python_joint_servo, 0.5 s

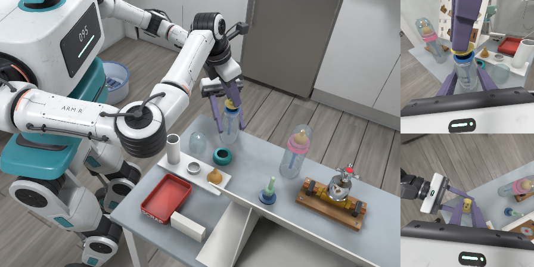R joints 87 8 -77 85 -108 87 42, 523 68 165, 30 20 -93, 55 -84 0, 23. L joints 36 44 -48 98 -83 41 -48, 525 54 62, 33 -84 -44, -93 -37 0, 57. Torso joints 348. Base. Camera 513 -672 773, -8 69 -72, 99 14 2
right.servo_j([1.521, 0.136, -1.339, 1.492, -1.891, 1.521, 0.738])
right.gripper.move(0.023)
left.servo_j([0.621, 0.767, -0.831, 1.715, -1.454, 0.720, -0.843])
left.gripper.move(0.057)
torso.move(0.348)
base.move(0.000, 0.000, 0.000)

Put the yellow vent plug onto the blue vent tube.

right.servo_j([1.501, 0.141, -1.354, 1.498, -1.909, 1.503, 0.743])
right.gripper.move(0.020)
left.servo_j([0.622, 0.767, -0.832, 1.716, -1.455, 0.720, -0.843])
left.gripper.move(0.052)
